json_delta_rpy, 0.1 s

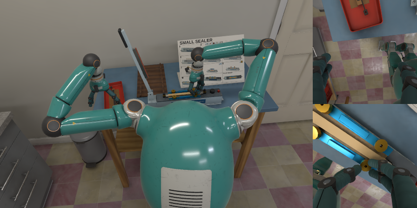R 375 -51 97, -1 1 -100, 72 -69 -2, 12, tips 0 -15 145, 12 14 146, -12 15 146. L 183 404 174, 0 0 -100, 0 -100 0, 126, tips 0 75 145, 12 -74 147, -12 -74 147. Base. Camera -548 11 826, 74 13 -66, 11 -99 -8

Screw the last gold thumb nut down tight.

{"right": {"position": {"x": -0.1, "y": -0.3, "z": 0.1}, "rotation": {"roll": 0.2, "pitch": -0.2, "yaw": 12.7}, "grip": 0.16, "thumb": {"thumb_x": 0.0, "thumb_y": -0.9, "thumb_z": 0.1}, "index": {"index_x": 0.0, "index_y": 1.0, "index_z": 0.0}}}
